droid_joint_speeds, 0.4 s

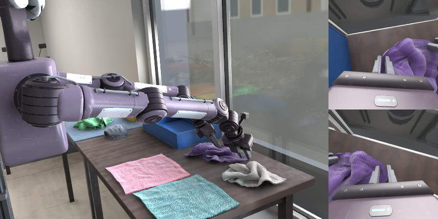R joints 79 -5 -129 13 -30 24 -66, 796 -84 18, 52 22 -83, 39 -92 0, 20. L joints 81 -6 -121 14 -41 17 -67, 779 81 18, 48 -14 -86, -27 -96 0, 11. Torso joints 687. Base. Camera -3 -1050 544, 42 87 -25, 89 -45 -8

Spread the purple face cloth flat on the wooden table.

[0.02, 0.05, 0.12, 0.07, -0.04, -0.08, -0.08, 0.93, 0.03, 0.09, 0.17, 0.16, -0.03, -0.16, -0.07, 0.95, 0.001, 0.000, 0.000, 0.000]
